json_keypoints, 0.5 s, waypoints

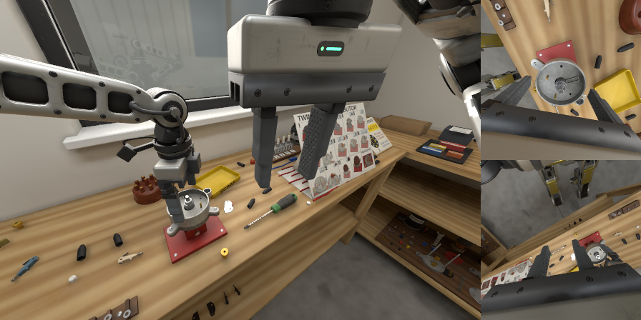R 248 -119 315, 0 0 -100, 5 100 0, 43. L 439 9 140, 1 0 -100, 96 -28 1, 110. Base. Head -18 31. Camera 126 -28 414, 82 -26 -51, -31 -95 0
{"right": {"points": [247.4, -119.1, 435.3, 246.1, -150.5, 315.3, 249.2, -87.3, 315.4]}, "left": {"points": [438.1, 8.6, 259.7, 501.1, -9.5, 140.0, 376.5, 26.6, 139.3]}, "base": [0.0, 0.0, 0.000], "head": [-0.311, 0.540]}

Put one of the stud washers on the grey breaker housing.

{"right": {"points": [272.3, 19.7, 314.5, 265.0, 2.7, 194.5, 279.5, 36.5, 194.5]}, "left": {"points": [418.1, 162.4, 318.6, 464.1, 116.4, 198.8, 372.0, 207.7, 198.5]}}
